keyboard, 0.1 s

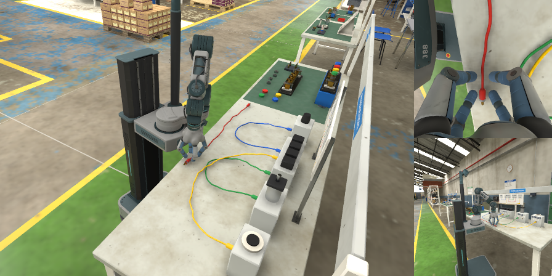R -5 837 977, 0 100 0, 22 0 -98, 42, tips 0 -30 158, 30 0 158, 0 30 158, -30 0 158. Base. Camera 866, 5 60 80, 100 -8 0

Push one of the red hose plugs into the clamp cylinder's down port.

> f4 x9 thumb 0 2 -1 index -3 0 -1 middle 0 -3 -1 ring 3 0 -1
